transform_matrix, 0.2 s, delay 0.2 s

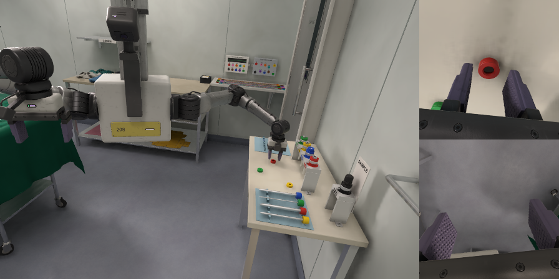R 485 -182 1184, 0 0 -100, 0 -100 0, 94. L 48 714 838, 0 0 -100, 34 94 0, 42. Base. Camera 1099 101 1464, -88 20 -43, 19 98 7
right matrix: 1.000 -0.001 0.000 0.485 -0.001 -1.000 0.000 -0.182 0.000 0.000 -1.000 1.184; gripper: 0.094
left matrix: -0.939 0.344 -0.003 0.048 0.344 0.939 -0.002 0.714 0.002 -0.002 -1.000 0.838; gripper: 0.042
base: 0.000 0.000 0.000

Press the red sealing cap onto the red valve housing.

left matrix: -0.939 0.344 -0.002 0.047 0.344 0.939 -0.001 0.714 0.001 -0.002 -1.000 0.816
